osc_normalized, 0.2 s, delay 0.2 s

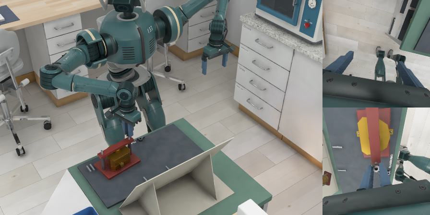R 448 -266 149, 0 -1 -100, -96 -27 0, 16. L 370 254 237, 0 0 -100, 0 -100 0, 110. Base. Camera 1635 -905 1297, -66 45 -61, 57 82 -1

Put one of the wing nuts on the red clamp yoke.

[-0.004, 0.000, -0.036, 0.000, 0.000, 0.000, 1.00, 0.000, 0.000, 0.000, 0.000, 0.000, 0.000, -1.00, 0.000, 0.000, 0.000]
